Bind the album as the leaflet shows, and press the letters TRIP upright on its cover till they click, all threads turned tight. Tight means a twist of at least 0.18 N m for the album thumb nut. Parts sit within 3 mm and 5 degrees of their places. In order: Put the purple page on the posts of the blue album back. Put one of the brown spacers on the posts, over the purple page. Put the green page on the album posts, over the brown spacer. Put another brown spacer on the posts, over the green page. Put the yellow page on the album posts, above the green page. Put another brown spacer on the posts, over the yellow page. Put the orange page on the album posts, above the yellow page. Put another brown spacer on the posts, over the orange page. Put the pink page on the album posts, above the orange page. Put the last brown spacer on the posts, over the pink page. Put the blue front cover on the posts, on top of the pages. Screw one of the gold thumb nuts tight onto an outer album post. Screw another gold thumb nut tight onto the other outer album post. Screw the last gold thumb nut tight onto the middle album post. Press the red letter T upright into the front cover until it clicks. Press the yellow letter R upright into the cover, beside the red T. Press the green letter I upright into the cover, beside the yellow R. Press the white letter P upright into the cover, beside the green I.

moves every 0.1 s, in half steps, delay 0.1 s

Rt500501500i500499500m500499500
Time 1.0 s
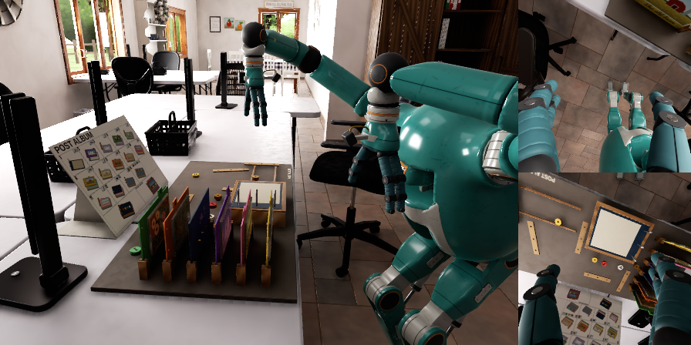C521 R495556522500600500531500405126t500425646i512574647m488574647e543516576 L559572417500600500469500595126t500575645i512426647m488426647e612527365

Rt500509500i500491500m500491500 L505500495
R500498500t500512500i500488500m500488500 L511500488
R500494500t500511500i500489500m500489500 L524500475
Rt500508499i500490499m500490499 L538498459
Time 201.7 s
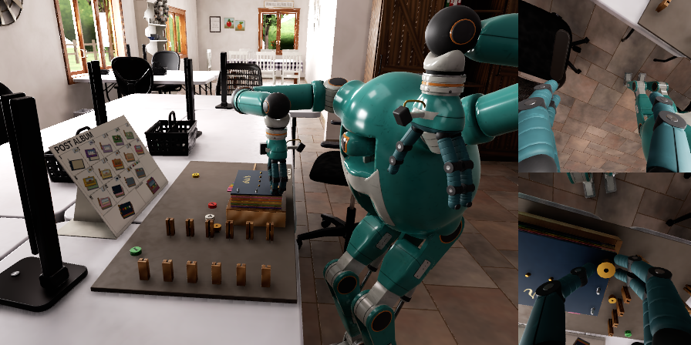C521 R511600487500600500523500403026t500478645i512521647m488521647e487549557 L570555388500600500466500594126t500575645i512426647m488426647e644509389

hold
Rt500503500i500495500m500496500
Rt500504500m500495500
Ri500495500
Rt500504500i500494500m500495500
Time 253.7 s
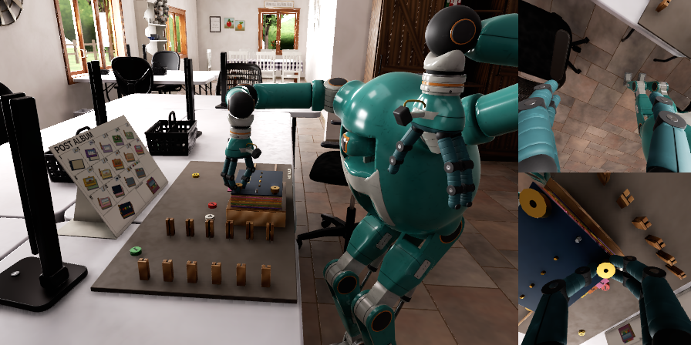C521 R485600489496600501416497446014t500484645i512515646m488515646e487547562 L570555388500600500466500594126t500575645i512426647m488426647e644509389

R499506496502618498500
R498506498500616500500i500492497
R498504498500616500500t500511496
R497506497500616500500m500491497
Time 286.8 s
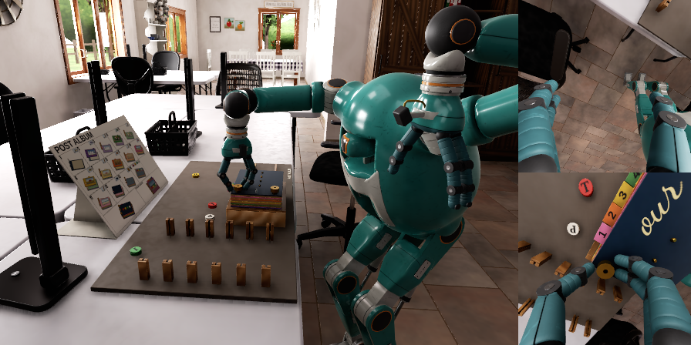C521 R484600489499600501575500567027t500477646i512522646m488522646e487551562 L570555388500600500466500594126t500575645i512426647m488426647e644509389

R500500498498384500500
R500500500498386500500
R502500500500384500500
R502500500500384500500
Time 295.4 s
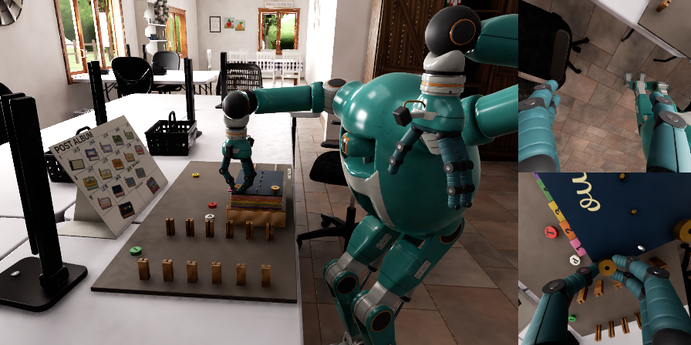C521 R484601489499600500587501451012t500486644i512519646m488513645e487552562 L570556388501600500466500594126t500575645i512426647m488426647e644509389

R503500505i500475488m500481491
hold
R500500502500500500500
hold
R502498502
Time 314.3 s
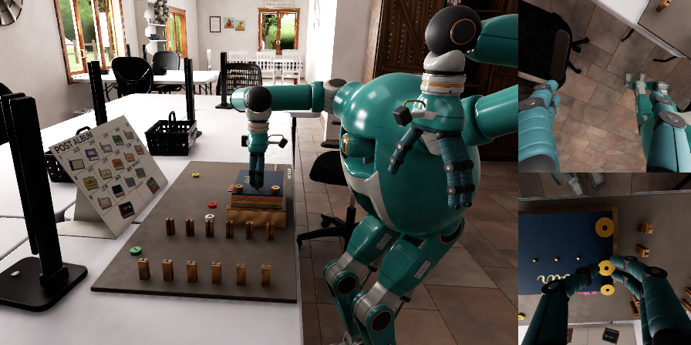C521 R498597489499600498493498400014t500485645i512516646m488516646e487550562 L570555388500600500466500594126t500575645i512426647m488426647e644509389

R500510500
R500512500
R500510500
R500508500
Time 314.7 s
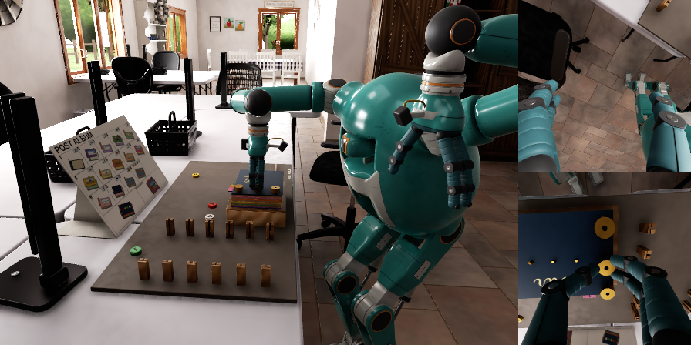C521 R499599489499600498493498400014t500484645i512515646m488516646e487551562 L570555388500600500466500594126t500575645i512426647m488426647e644509389

R500508500
R500500500
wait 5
R500500500500522500500t500517493i500487495m500485494
R502500500500550500500t500515494i500488496m500487495
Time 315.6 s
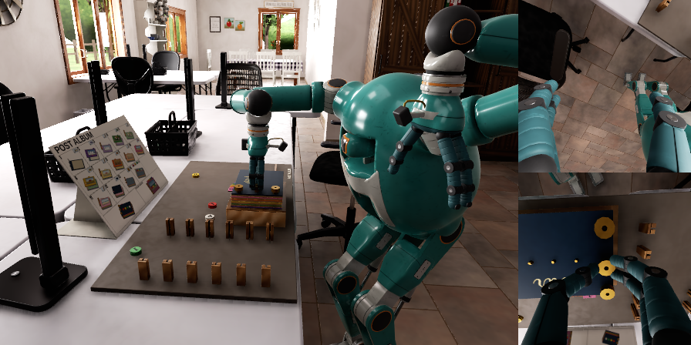C521 R499598488499600498491498400014t500484645i512515646m488516646e487551562 L570555388500600500466500594126t500575645i512426647m488426647e644509389

R502500498500580500500t500513495i500490497m500488496
R502502498500602498500t500512495i500491497m500489496
R502502498500612498500t500511496
R502502498502614500500i500492497m500490496
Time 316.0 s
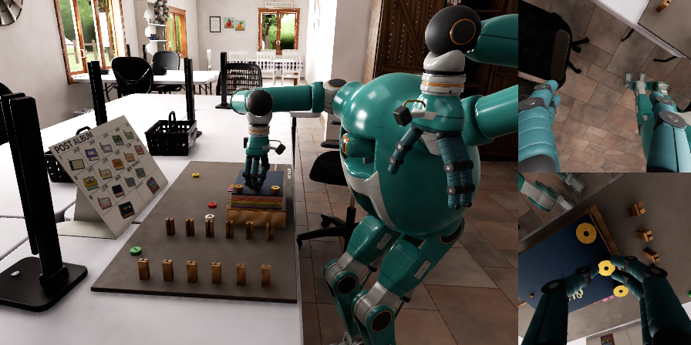C521 R499598488498600499434498425014t500484645i512516646m488516646e487551561 L570555388500600500466500594126t500575645i512426647m488426647e644509389

R500502498502614500500t500510496
R500502498500614500500
R500502498500616498500m500491497
R498502498500616498500t500509497i500493498
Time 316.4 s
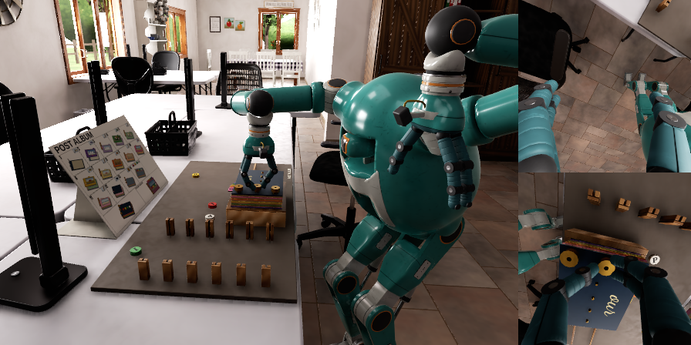C521 R499598488498600501400498500015t500484645i512516646m488516646e487552559 L570555388500600500466500594126t500575645i512426647m488426647e644509389

R498502498502614500500
R498502498502614500500e499484496
R498502498502614500500e498474502
R496502499500616498500
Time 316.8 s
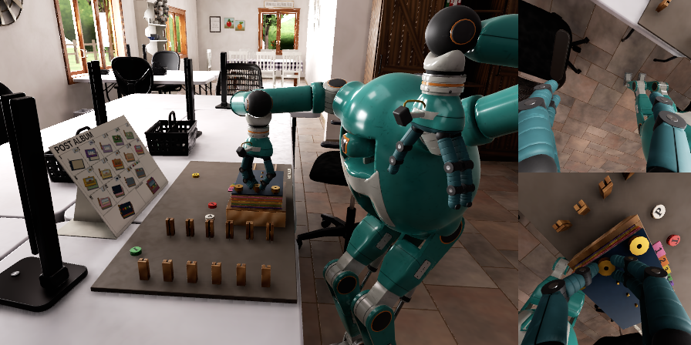C521 R499599487500600502434498575015t500484645i512516646m488516646e487550559 L570556388501600500466500594126t500575645i512426647m488426647e644510389

R496502499500616498500
R496502499500614500500
R496502499502616500500
R498502502500616500500
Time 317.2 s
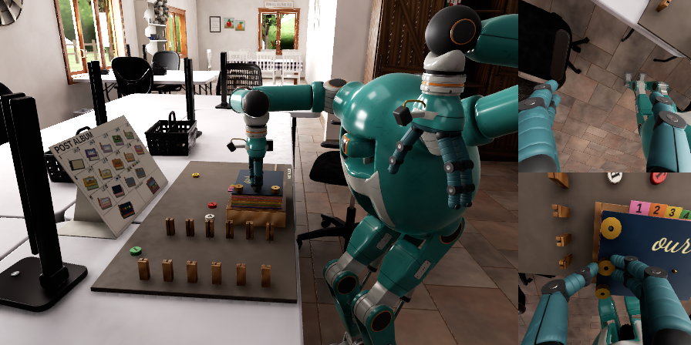C521 R498599487501600502513498599015t500484645i512516646m488516646e487550559 L570555388500600500466500594126t500575645i512426647m488426647e644510389

R498502502500614500500
R498502502500614498500
R498502502502616498500e500496508
R497502503502616498500
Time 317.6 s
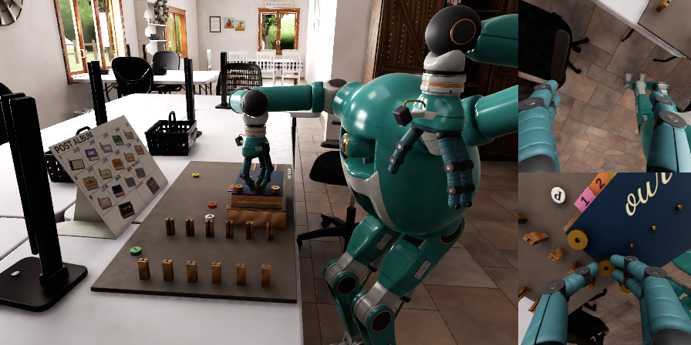C521 R498599488503600500583498555015t500484645i512516646m488516646e487550561 L570555388500600500466500594126t500575645i512426647m488426647e644509389

R499502504502616500500
R499502504500614500500
R502502502500614500500
R502502502500616498500
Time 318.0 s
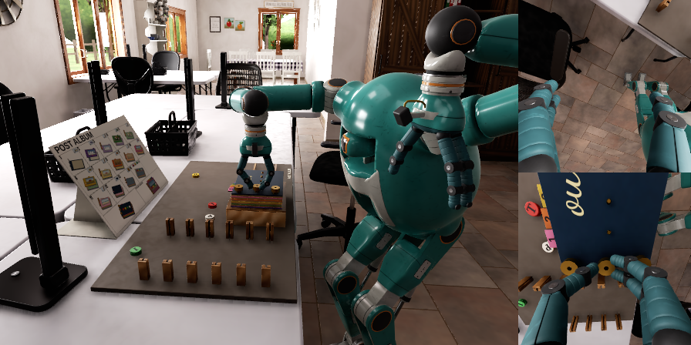C521 R498599488502600498597498474015t500484645i512516646m488516646e487550562 L570555388500600500466500594126t500575645i512426647m488426647e644509389

R502502502502616498500
R502502502502608500500
R502502502500568500500
hold
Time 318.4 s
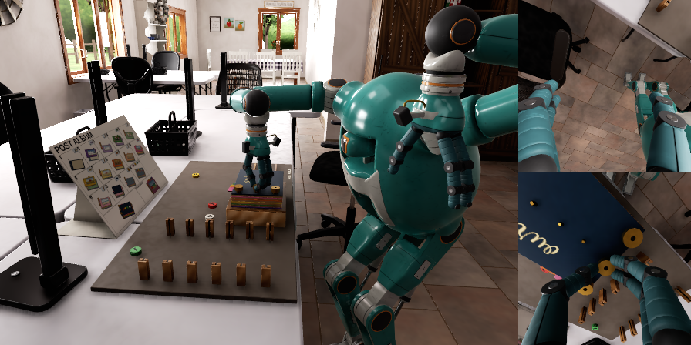C521 R498599488500600498549498413015t500484645i512516646m488516646e487550563 L570555388500600500466500594126t500575645i512426647m488426647e644509389

hold
hold
Rt500505499i500496499m500495499
R500502500500490500500t500501500i500499500m500499500
R498502500500464500500t500498500i500502500m500501500
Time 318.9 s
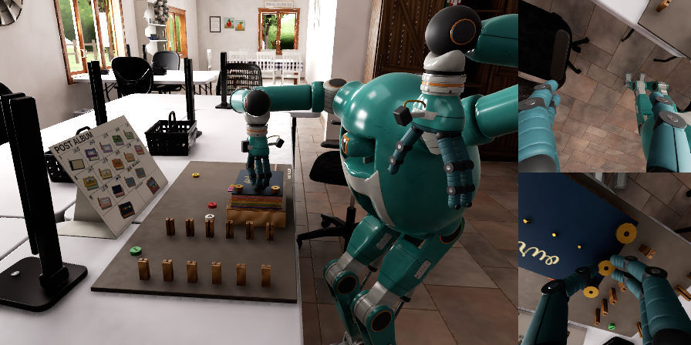C521 R498599488500600497545498411016t500483645i512516646m488516647e487550563 L570555388500600500466500594126t500575645i512426647m488426647e644509389

R498504500500436500500t500497500i500503500m500503500
R498504500500410500500t500496500i500504500m500504500
R498502498500392502500
R498500498500384502500m500502500e499492494
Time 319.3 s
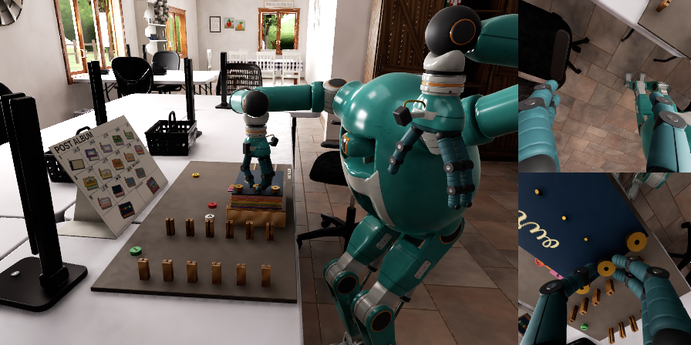C521 R498599488501600498584498446023t500480646i512520647m488520647e487551562 L570555388500600500466500594126t500575645i512426647m488426647e644509389

R500500498500384502500t500499500
R500500498500384502500t500499500
R501502496500386502500
R501502496500384502500t500499500
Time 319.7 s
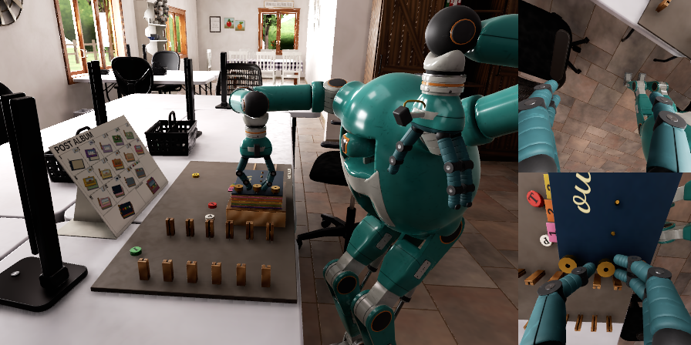C521 R498599488501600500596499528025t500478646i512521647m488521647e487550561 L570555388500600500466500594126t500575645i512426647m488426647e644509389

R502502498498384502500
R502500498498384502500
R502502500500386502500
R502502500500384502500
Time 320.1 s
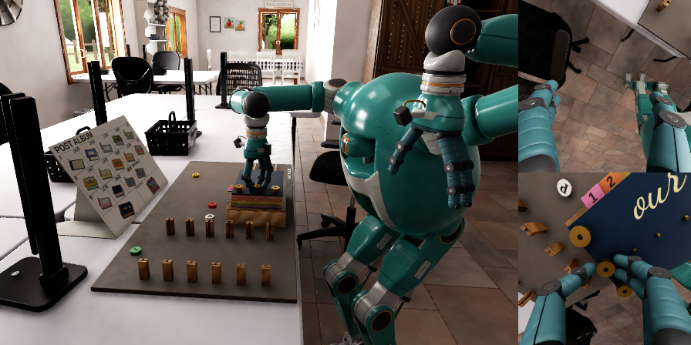C521 R498600487500600500541500591026t500478646i512521647m488521647e487550560 L570555388500600500466500594126t500575645i512426647m488426647e644509389

R502502500498384500500
R502500500498384500500
R502500500498386500500
R502500500498386502500e500492502
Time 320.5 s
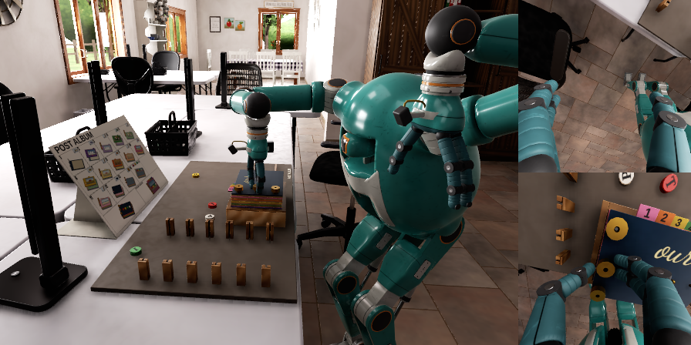C521 R499600488500600500458500591026t500478646i512521647m488521647e487550560 L570555388500600500466500594126t500575645i512426647m488426647e644509389

R500500502500384502500
R500500502500384500500
R502500500500384500500
R502500500498384500500
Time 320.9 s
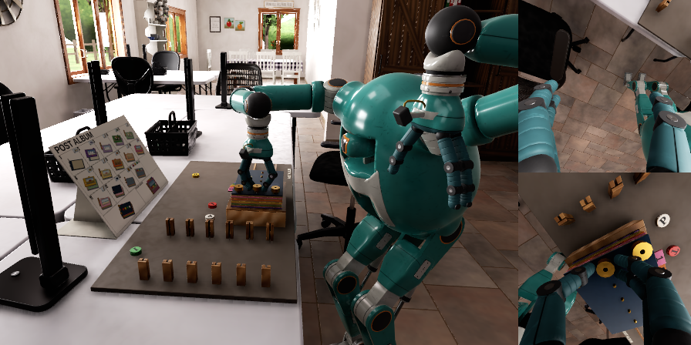C521 R499600488500600500404500528026t500478646i512521647m488521647e487549561 L570555388500600500466500594126t500575645i512426647m488426647e644509389

R500500502498384500500
R500502502498386500500
R500500502500384502500
R498500502500384502500
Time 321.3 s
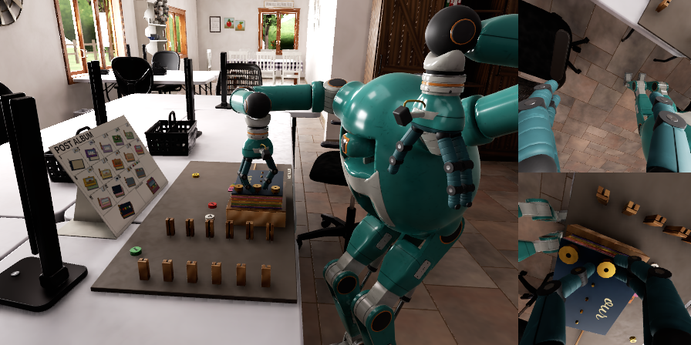C521 R499600488500600500416500446026t500478646i512521647m488521647e487550561 L570555388500600500466500594126t500575645i512426647m488426647e644509389

R498500502500384500500
R498500500498384500500
R500500500498392500500e500492502
R500500500500432500500
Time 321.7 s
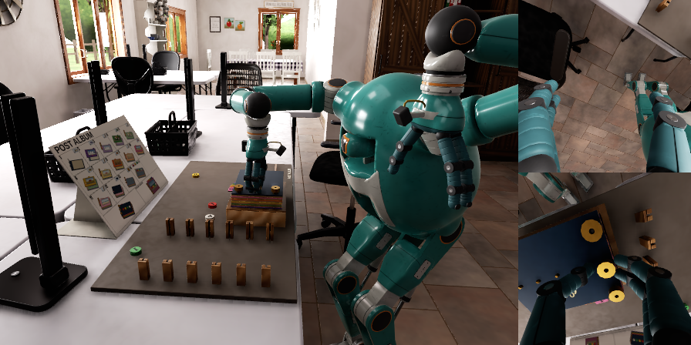C521 R499600488500600500486500401026t500478646i512521647m488521647e487549562 L570555388500600500466500594126t500575645i512426647m488426647e644509389

hold
R500500500500496500500
hold
hold
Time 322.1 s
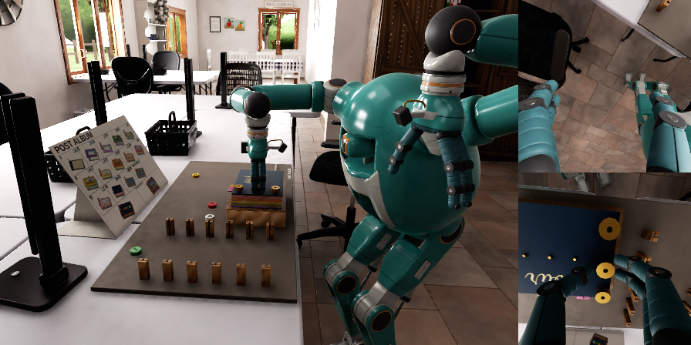C521 R499600488500600500506500400026t500478646i512521647m488521647e487549561 L570555388500600500466500594126t500575645i512426647m488426647e644509389

Rt500505500i500496500m500495500
Ri500495500
Rt500506500i500495500m500494500
Rt500503500i500495500m500499500
Rt500500499i500495500
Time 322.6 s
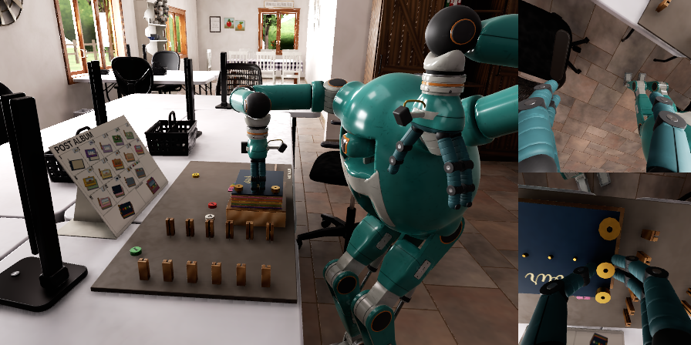C521 R499600488500600500506500400019t500481646i512516647m488518647e487549561 L570555388500600500466500594126t500575645i512426647m488426647e644509389

Rt500503499i500499500m500497499
Rt500507498i500497499m500494498
Rt500511496i500494497m500491497
R500500502500504500500t500510497
R500500500500528500500
R500500500500556500500
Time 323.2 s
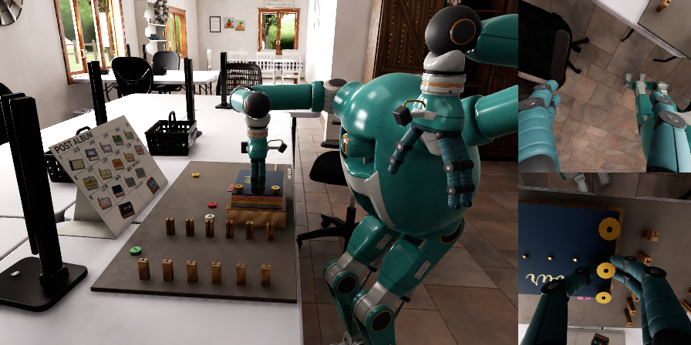C521 R499600488500600500497500400016t500483646i512515646m488518647e487549562 L570555388500600500466500594126t500575645i512426647m488426647e644509389

R500500500502584500500
R502500500502604500500m500491497
R502500500500614500500i500494498
R500500500500618498500t500510496i500493498
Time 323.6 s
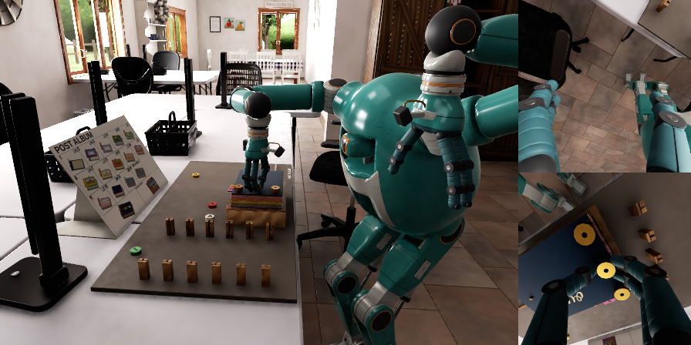C521 R499600488500600500432500426016t500483646i512515646m488518647e487549561 L570555388500600500466500594126t500575645i512426647m488426647e644509389

R500500500500618498500t500511496m500490497
R500500500502616500500i500492497m500489497
R500500500502616500500
R500500500500618500500
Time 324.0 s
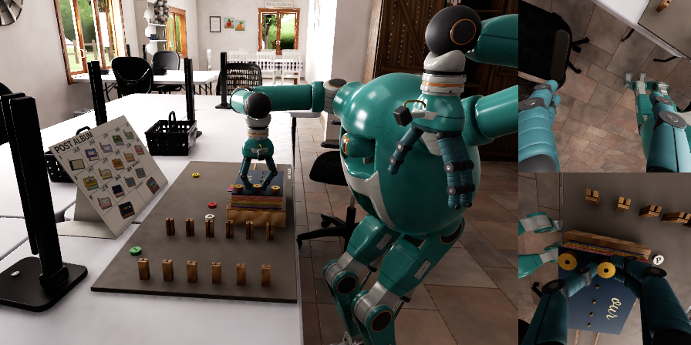C521 R499600488500600500400500504015t500483646i512515646m488517647e487550561 L570555388500600500466500594126t500575645i512426647m488426647e644509389

R500500500500618498500
R500500500500616498500e500496498
R500500500502618498500
R500500500502618500500
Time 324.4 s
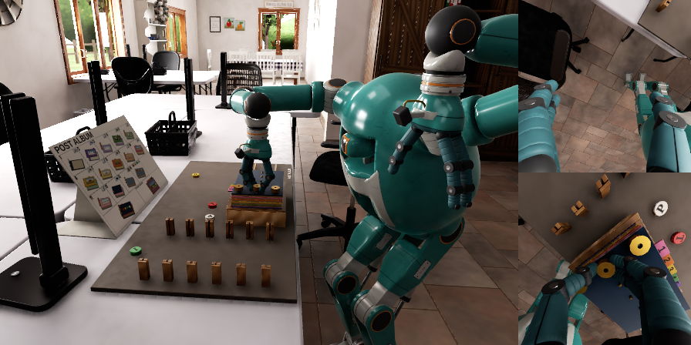C521 R499600488500600500439500579015t500483646i512515646m488516647e487550561 L570555388500600500466500594126t500575645i512426647m488426647e644509389

R500500500502616500500
R500500500500616500500
R500500500500618500500
R500500500500618498500
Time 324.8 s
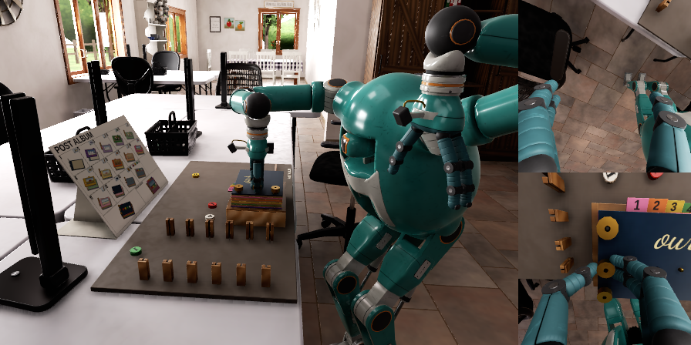C521 R498600488500600500521500598015t500483646i512515646m488516647e487550561 L570555388501600500466500594126t500575645i512426647m488426647e644509389

R500500500500618498500
R502500502502616498500
R502500502502616500500
R502500500502618500500e500496502
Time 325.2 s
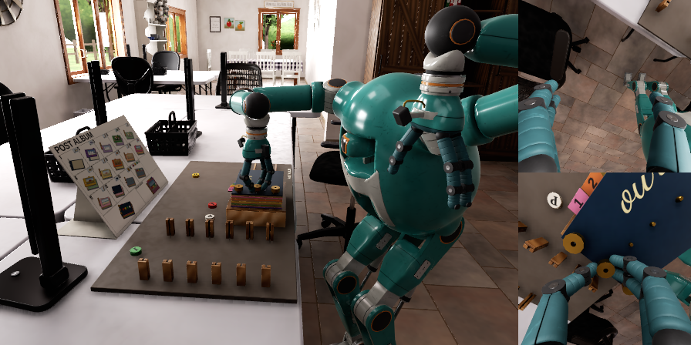C521 R498600488500600500588500548015t500483646i512515646m488516647e487551561 L570555388501600500466500594126t500575645i512426647m488426647e644509389

R502500500500618498500
R502500500500616498500
R502500500500618498500
R502500500502618500500
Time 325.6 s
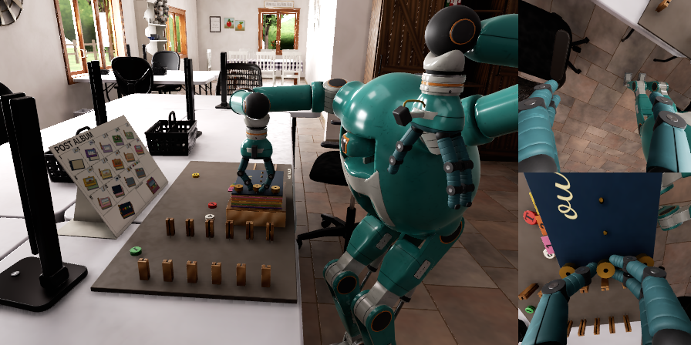C521 R498600488500600500593500464015t500483646i512515646m488516647e487551561 L570555388501600500466500594126t500575645i512426647m488426647e644509389

R502500500502618500500
R502500500500608498500
R502500500500568498500
R500500500500526500500
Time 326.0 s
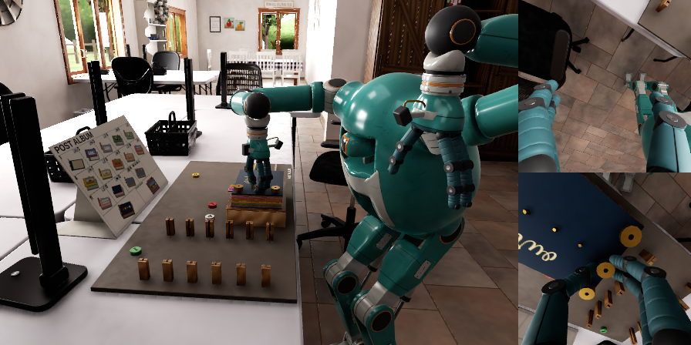C521 R498600488500600500546500411015t500483646i512515646m488516647e487552561 L570555388501600500466500594126t500575645i512426647m488426647e644509389

hold
hold
R500500500500498500500t500509496i500495498m500493497
R500500500500490500500t500503499i500498499m500498499
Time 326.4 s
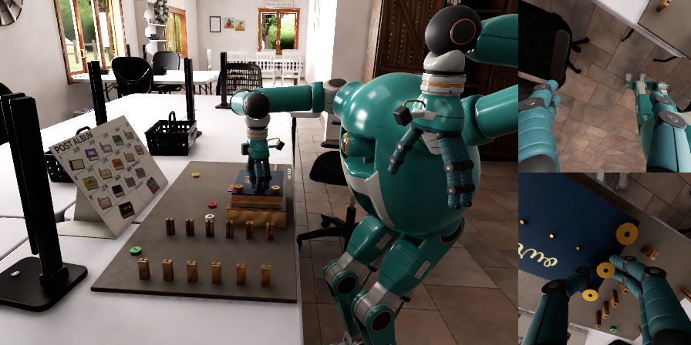C521 R498600488500600500544500410015t500483646i512515646m488516647e487552561 L570555388500600500466500594126t500575645i512426647m488426647e644509389

R500500500500466500500t500499500i500501500m500501500
R500500500500438500500t500498500i500502500m500502500
R500500500500412500500t500497500i500503500m500503500
R498500498500394500500t500496500i500504500m500504500
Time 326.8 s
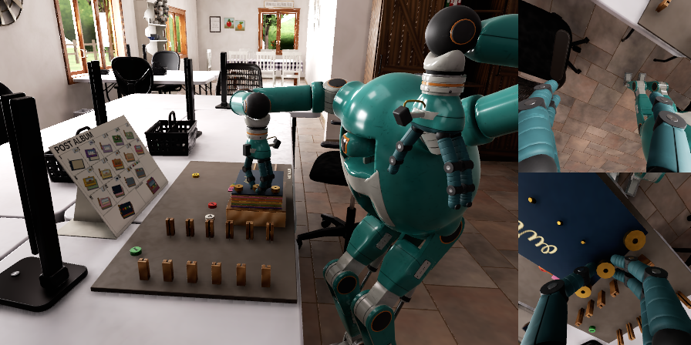C521 R498600488500600500577500436021t500480646i512517646m488519647e487551561 L570555388500600500466500594126t500575645i512426647m488426647e644509389

R498500498498386500500t500496500i500504500
R500500498498384500500t500498500e500492500
R500500500500384502500
R500500498500384502500m500500499
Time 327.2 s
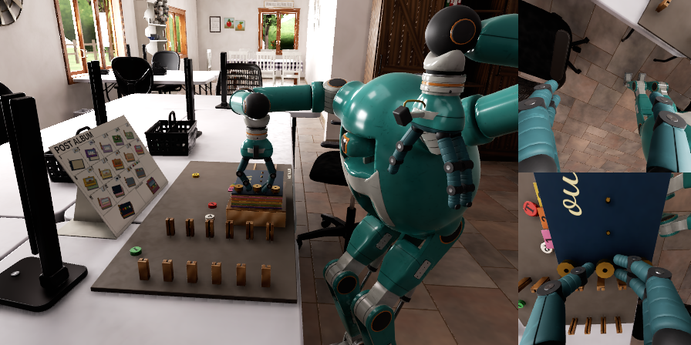C521 R498600488500600500599500516027t500477646i512521646m488522647e487550561 L570555388500600500466500594126t500575645i512426647m488426647e644509389

R500502498498384500500
R500500498498384500500
R500500500500384500500
R502500498500384502500
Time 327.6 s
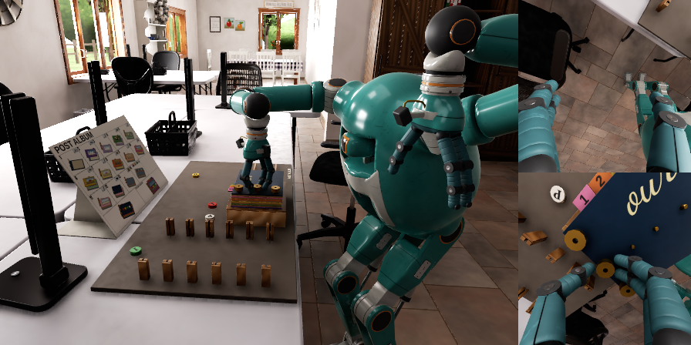C521 R498600488500600500552500585027t500477646i512521646m488522646e487550561 L570555388501600500466500594126t500575645i512426647m488426647e644509389

R502500498498384502500
R502500500498384500500
R500500502500384500500
R500500500500384500500
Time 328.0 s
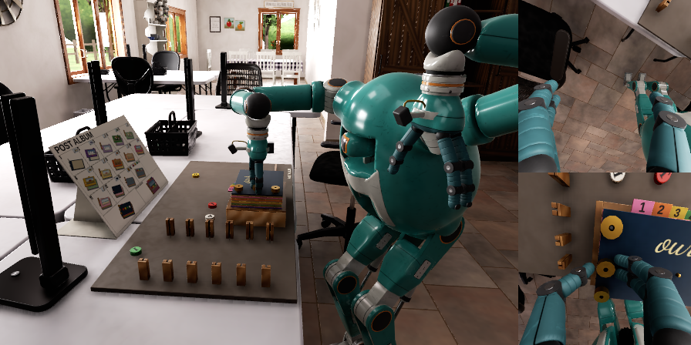C521 R499600488500600500469500595027t500477646i512521646m488522646e487550561 L570555388500600500466500594126t500575645i512426647m488426647e644509389

R502500500498384500500
R502500500498384500500
R500500502498386502500e500492502
R500500502498384502500
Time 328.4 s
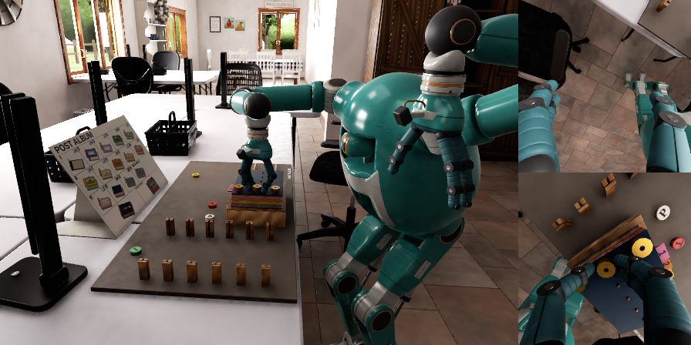C521 R499600488500600500408500539027t500477646i512521646m488522646e487550561 L570555388501600500466500594126t500575645i512426647m488426647e644509389

R502500502500384500500
R502500502500384500500
R500500500498384500500
R498500500498384500500
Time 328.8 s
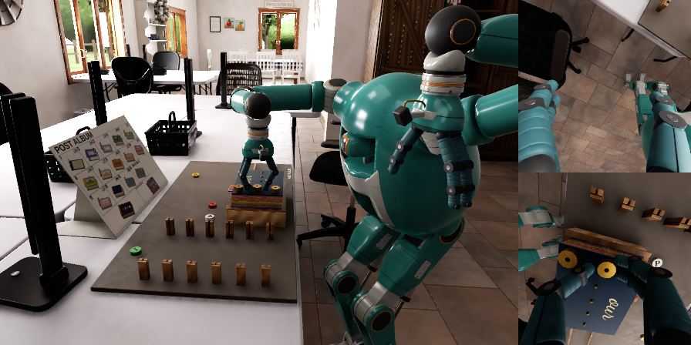C521 R499600488500600500411500455027t500477646i512521646m488522646e487550561 L570555388500600500466500594126t500575645i512426647m488426647e644509389

R498500502500384502500
R500500502500384502500
R500500502498384500500
R498500500498392500500
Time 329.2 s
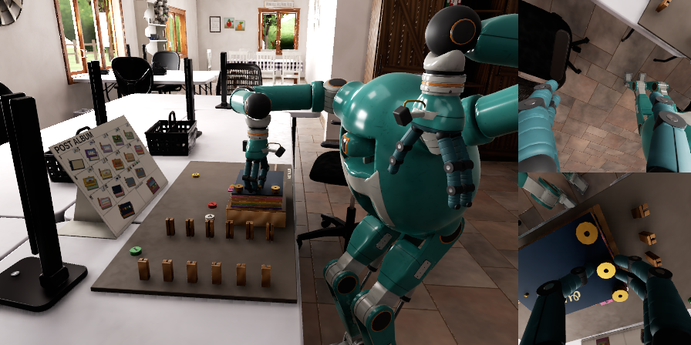C521 R499600488500600500476500403027t500477646i512521646m488522646e487550561 L570555388500600500466500594126t500575645i512426647m488426647e644509389

R498500500500432500500
hold
hold
hold
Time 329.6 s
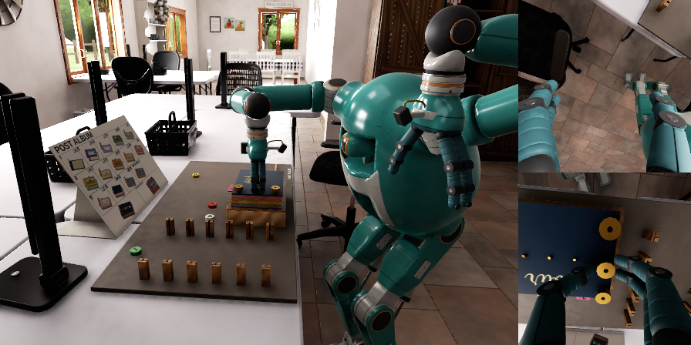C521 R499600488500600500506500400027t500477646i512521646m488522646e487550561 L570555388500600500466500594126t500575645i512426647m488426647e644509389

Rt500506499i500495500m500496500
hold
Rt500506499m500496500
Rt500501500i500495500m500496500
Ri500499500m500496500
Rt500503499i500498499m500499499
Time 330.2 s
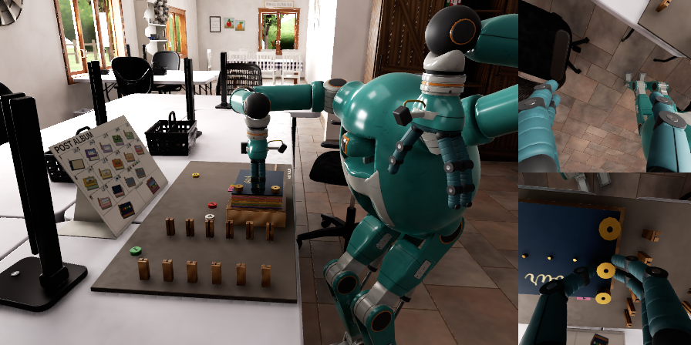C521 R499600488500600500505500400019t500481646i512517647m488518646e487550561 L570555388500600500466500594126t500575645i512426647m488426647e644509389

Rt500508497i500496498m500497498
Rt500512495i500493497m500494497
R500500500500514500500i500492498m500493498
R500498500500540500500t500510496
R500498500500570500500i500493498m500493498e500492502
R500500500500596500500
